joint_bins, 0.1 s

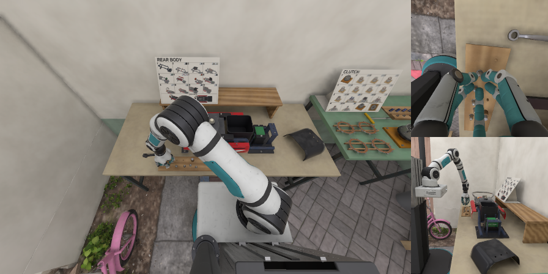R joints -56 48 101 0 31 104, 359 440 65, 0 0 -100, 67 -75 0, 22, tips 0 -19 147, 18 -6 147, 11 15 147, -11 15 147, -18 -6 146. Torso joints 713. Base. Head 0 57. Camera 11 190 906, 54 0 -84, 0 -100 0

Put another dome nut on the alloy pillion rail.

128 130 127 128 127 128 35 128 128 128 128 128 128 128 128 128 128 128 128 128 128 128 128 128 128 128 128 128
